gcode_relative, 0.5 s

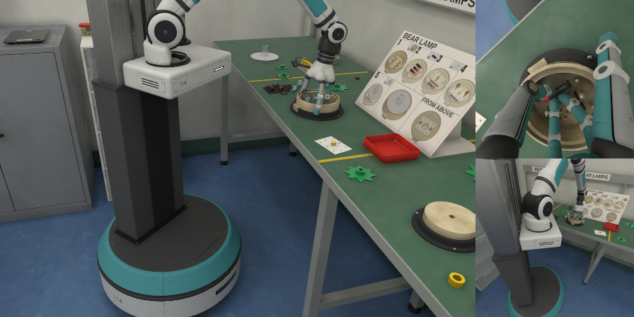R 436 330 831, -12 -15 -98, 60 78 -20, 10, tips 0 -13 145, 100 -32 140, 9 10 146, -8 10 146, -88 -29 145. Base. Camera 971 -932 1387, -48 71 -51, 82 57 2

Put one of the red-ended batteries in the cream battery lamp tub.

G91 G1 X0.0 Y0.4 Z-3.3 A-0.1 B0.0 C-0.5 S0.0
M100 (thumb) 0.5 -3.5 3.2
M100 (middle) -1.4 3.4 1.3
M100 (ring) -0.3 3.3 1.4
